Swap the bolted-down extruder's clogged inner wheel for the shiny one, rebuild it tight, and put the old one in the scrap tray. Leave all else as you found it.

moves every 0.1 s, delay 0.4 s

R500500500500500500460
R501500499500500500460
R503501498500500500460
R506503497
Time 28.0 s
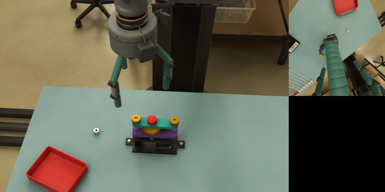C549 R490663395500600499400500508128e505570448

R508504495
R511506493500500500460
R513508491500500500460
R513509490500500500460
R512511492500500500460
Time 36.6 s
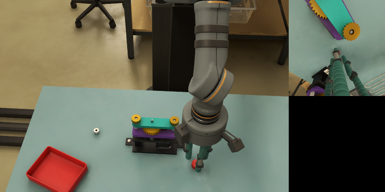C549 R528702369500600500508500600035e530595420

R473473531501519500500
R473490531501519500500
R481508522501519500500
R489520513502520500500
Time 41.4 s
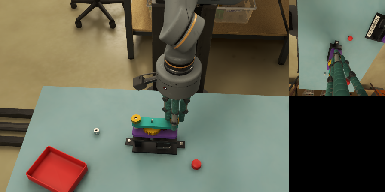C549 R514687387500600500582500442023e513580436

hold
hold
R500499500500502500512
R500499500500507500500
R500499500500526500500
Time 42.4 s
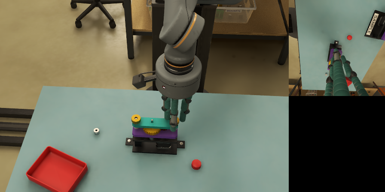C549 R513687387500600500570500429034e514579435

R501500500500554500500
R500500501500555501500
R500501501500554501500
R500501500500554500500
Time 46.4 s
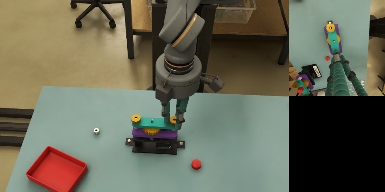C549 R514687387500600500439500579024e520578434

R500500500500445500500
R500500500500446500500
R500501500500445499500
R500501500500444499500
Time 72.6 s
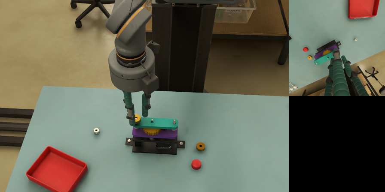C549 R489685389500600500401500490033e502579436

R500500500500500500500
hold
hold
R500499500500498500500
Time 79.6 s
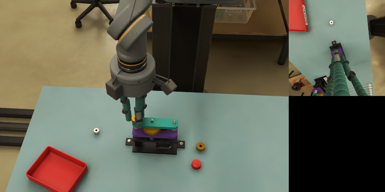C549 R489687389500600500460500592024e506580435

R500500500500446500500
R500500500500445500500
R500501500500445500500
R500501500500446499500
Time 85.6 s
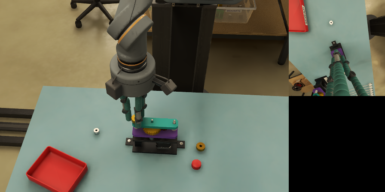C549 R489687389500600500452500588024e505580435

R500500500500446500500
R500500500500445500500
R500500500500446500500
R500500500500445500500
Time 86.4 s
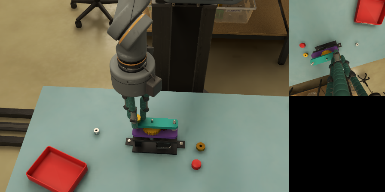C549 R489687389500600500415500447024e502580436

R500500501501446500500
R500500501501446500500
R500499501500446499500
R500499501500450499500
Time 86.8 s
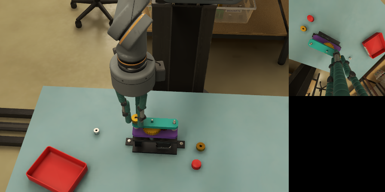C549 R489687389500600499481499402024e500580437

R500499501500468500500
hold
hold
hold
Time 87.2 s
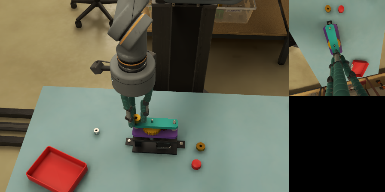C549 R489687389500600500558500419024e498581438

R500499501500502500511
R500499501500508500500
R500499500500526500500
R500500499500544500500
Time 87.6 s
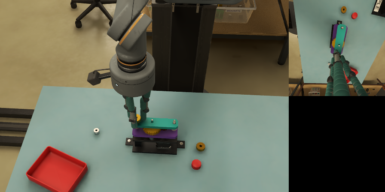C549 R489687389500600500573500431024e498581438

R500500499500553501500
R500500500500555501500
R501500500500554500500
R500500500500554500500
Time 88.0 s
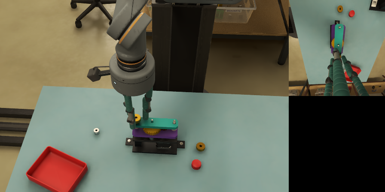C549 R489686390501600500552500414035e499580438

R499500500501555500500
R500500500501555500500
R501501500500554500500
R500501500500554501500
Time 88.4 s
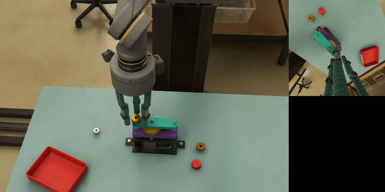C549 R489686389500600499473499404035e500580437

R500500500500555501500
R500500500500554500500
R500500500500554500500
R500500500500554501500
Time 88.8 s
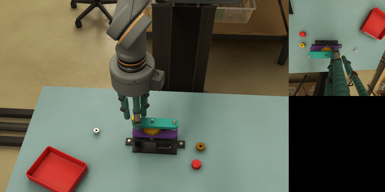C549 R489687389500600500417500445035e502580436

R500500500500554501500
R500500500500554500500
R500500500500554500500
R500500500500554501500
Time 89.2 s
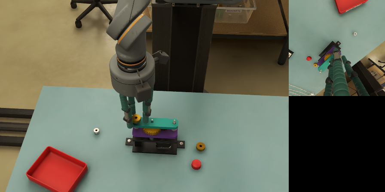C549 R489687389500600500406500534035e504580435

R500500500500555501500
R501500500500554500500
R500500500500554500500
R500500500500554501500
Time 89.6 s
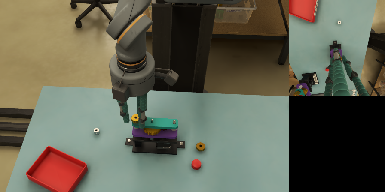C549 R489687389500600500451500587035e505580435

R500500500500554501500
R500500500500551500500
R500500500500532500500
hold
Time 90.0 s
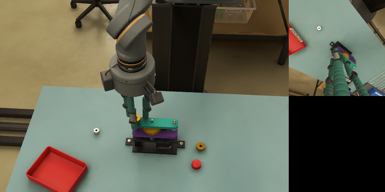C549 R489687389500600500540500592035e508581434

hold
hold
R500500500501498500485
R500500500500493500500
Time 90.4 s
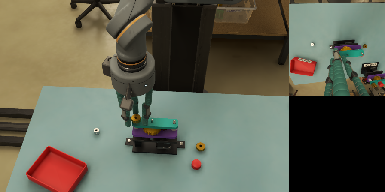C549 R489687389500600500584500555035e509581435

R500500500500474500500
R500500500500456500500
R500500501500447500500
R500500501500445499500
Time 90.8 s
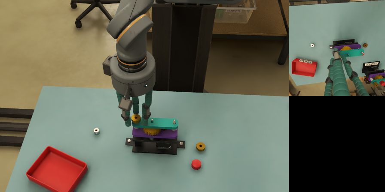C549 R489687389500600500583500556033e509581434

R500500501500446499495
R500500501500446500500
R500500501500446500500
R500500501500446500500
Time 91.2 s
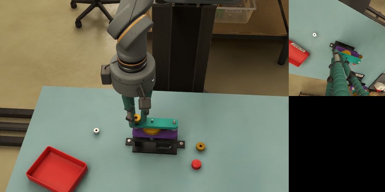C549 R489687389500600500532500595024e507580434

R500500501500445499500
R500500501501446499500
R500500501500446500500
R500500501500446500500
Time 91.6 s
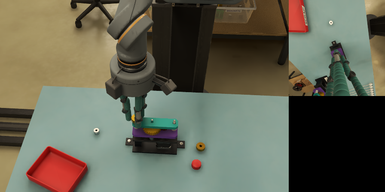C549 R489687389500600500453500588024e506580435

R500500501500446500500
R500500501501446500500
R500500501501446500500
R500500501500446500500
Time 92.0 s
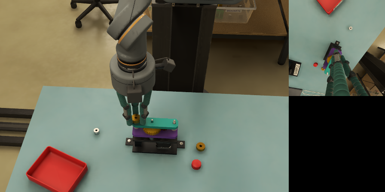C549 R489687389500600499403500526024e504579436

R500500501500446499500
R500500501501445499500
R500501501501445500500
R500501501500446500500
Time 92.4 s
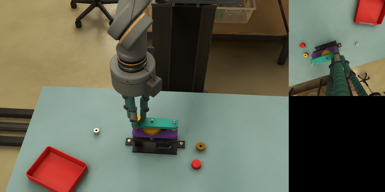C549 R489687389500600500415499447024e502579436

R500500501500446500500
R500500501500445500500
R500499501500445500500
R500499501500450500500
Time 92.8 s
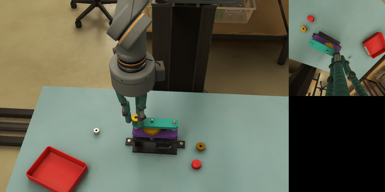C549 R489687389500600500481500402024e500580437

R500499501500469500500
R500499501500489500500
hold
hold
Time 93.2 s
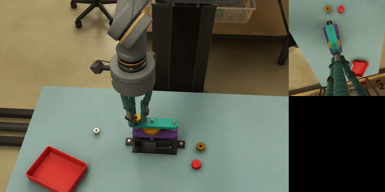C549 R489687389500600500558500419024e499580438

R500499501500502500511
R500499501500507500500
R500499500500526500500
R500499499500545500500
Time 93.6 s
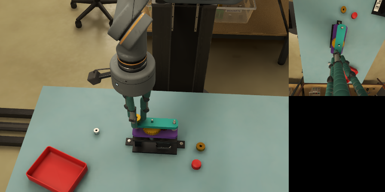C549 R489687389500600500572500431024e499581438

R500500499500553500500
R500500500500554500500
R500500500500555500500
R500500500501554500500
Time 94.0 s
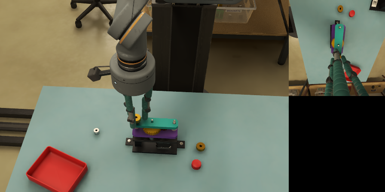C549 R489686390500600500551500414035e499580438

R500501500501555500500
R500501500500555501500
R501500500500554501500
R501499500500554500500
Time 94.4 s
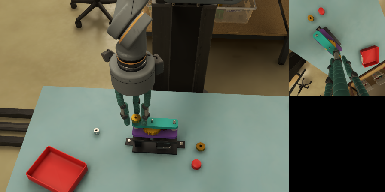C549 R489686389500600500473500404035e500580437

R500500500500554500500
R499501500500554501500
R500500500500555501500
R501500500500555500500
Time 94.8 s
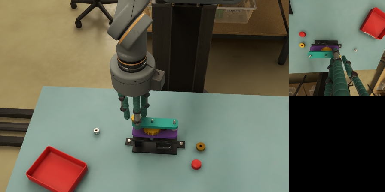C549 R489686389500600500411500454035e502579436

R500500500500555500500
R499500500500554501500
R500500500500554501500
R501500500500554500500
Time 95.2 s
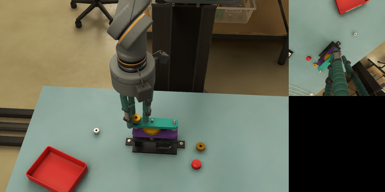C549 R489686389500600500406500533035e504579435

R500500500500555500500
R500500500500554501500
R500500500500554501500
R500500500500554500500
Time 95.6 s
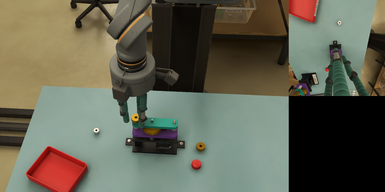C549 R489687389500600500460500592035e506580435

R500500500500554500500
R500500499500550501500
R500500500501531501500
R500500500500511500500
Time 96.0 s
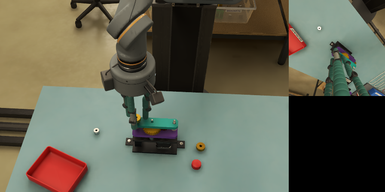C549 R489687389500600500540500592035e508581435

hold
R500500500500500500500
hold
hold
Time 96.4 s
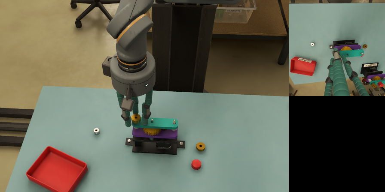C549 R489686389500600500584500554035e509581434

R500500500500497500485
R500500500500492500500
R500500500500475500500
R500500500500456500500
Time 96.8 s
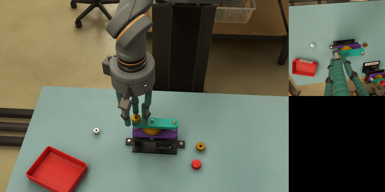C549 R489687389500600500584500554035e509581434

R500500501500448500500
R500500501500446500500
R500500501500445499495
R500500501500446499500
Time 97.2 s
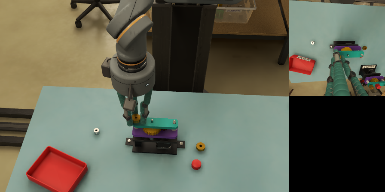C549 R489687389500600500567500575024e509581434

R500500501500446500500
R500500501501446500500
R500500501501445499500
R500500501500446499500
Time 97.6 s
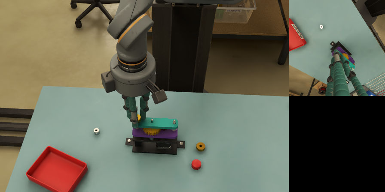C549 R489687389500600500491500600024e507580435

R500500501500446499500
R500500501500446500500
R500500501500445500500
R500500501501446500500
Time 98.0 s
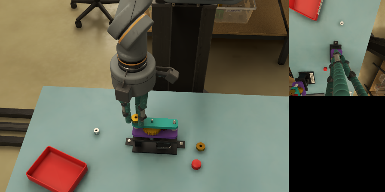C549 R489686389500600500421500562024e505579435

R500501501501446500500
R500501500500445499500
R500501500500445499500
R500501500500445500500
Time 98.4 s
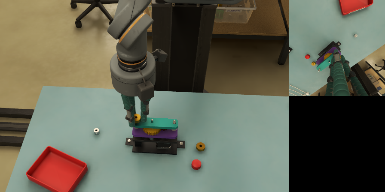C549 R489686389500600499401500485024e503579436

R500501500500446500500
R500501500500447500500
R500500500500446500500
R500500500500446500500
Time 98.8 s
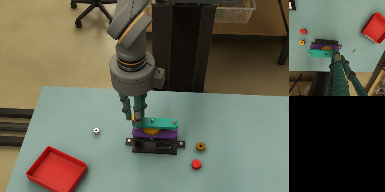C549 R489686389500600499436500423024e501580436

R500499500500445500500
R500499500500449500500
R500499500500468500500
hold
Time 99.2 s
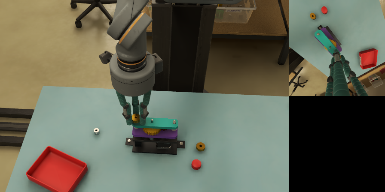C549 R489686389500600500521500402024e499580437

R500499500500498500500
hold
hold
R500499500500502500511
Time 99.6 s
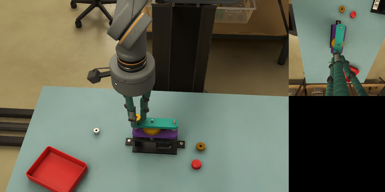C549 R489686389500600500572500431024e499581438

R500499500500508500500
R500499501500526500500
R501500501500544500500
R500501500500553500500
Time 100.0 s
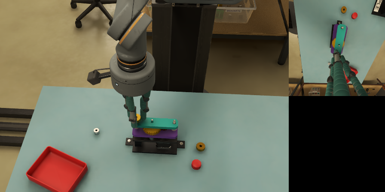C549 R489686389500600500572500431024e499581438

R500501499501554500500
R500500500501555500500
R500500500500554501500
R500500500500554501500
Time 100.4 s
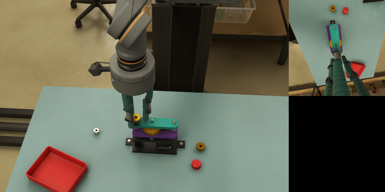C549 R489686389500600499534499406035e499580438

R500500500500554500500
R500500500500554500500
R500500500500554500500
R501500500500555501500
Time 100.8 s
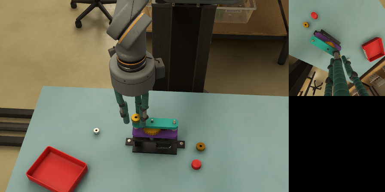C549 R489686389500600500454500411035e501580436

R501500500500555501500
R500500500500554500500
R499500500500555500500
R500500500500554500500
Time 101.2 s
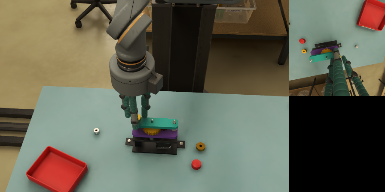C549 R489686389500600500404500473035e503579436

R501500500500554501500
R500500500500555501500
R500500500500554500500
R500501500500554500500
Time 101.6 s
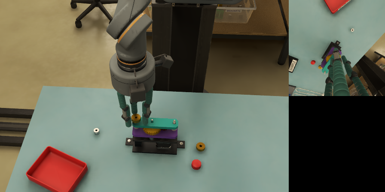C549 R489686389500600500415500552035e505579435

R500501500500555500500
R500500500500554501500
R500500500501554501500e502500500
R500500500500554500500
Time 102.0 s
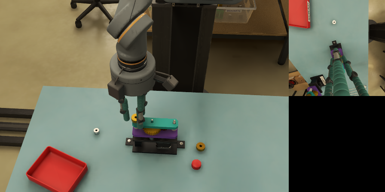C549 R489686389500600500480500598035e507580435

R499500500500551500500
R500500500500532500500
hold
R500500500
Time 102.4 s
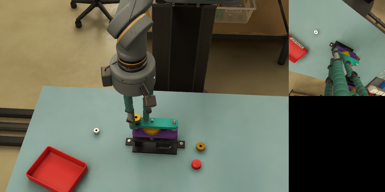C549 R489686389500600500558500581035e508580435

hold
R500500500500499500485
R500500500500498500500
R500500500500493500500
